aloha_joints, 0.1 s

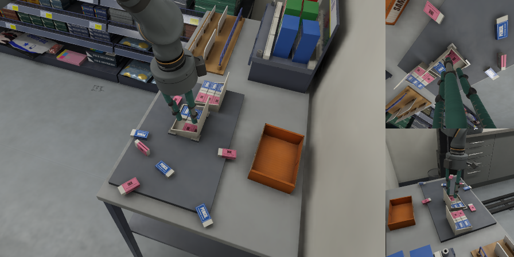R joints -17 52 55 90 -13 26 54, 597 -246 925, 15 -16 -98, -99 -1 -15, 37. Torso joints 868. Camera 122 -396 1483, 60 17 -78, 31 -95 4
[-0.290, 0.910, 0.956, 1.570, -0.226, 0.460, 0.936, 0.29, 0.868]

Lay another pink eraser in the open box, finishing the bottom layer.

[-0.236, 0.867, 0.826, 1.661, -0.209, 0.540, 0.664, 0.29, 0.868]
